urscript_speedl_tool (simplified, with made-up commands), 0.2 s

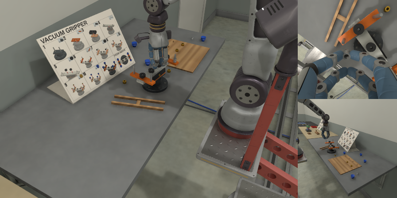R 39 572 898, 4 100 -1, -29 2 96, 8, tips 19 -13 146, 18 11 146, -18 6 145, -18 -6 145. Base. Camera 750, 0 65 76, 100 0 0

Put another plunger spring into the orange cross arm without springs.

speedl(in_tool([0.043, -0.036, 0.012, 0.00, 0.00, 0.00]), a=5)
rq_move(255)
set_thumb([0.000, 0.000, 0.000])
set_index([0.000, 0.000, 0.000])
set_middle([0.000, 0.000, 0.000])
set_ring([0.000, 0.000, 0.000])
set_base([0.000, 0.000, 0.00])
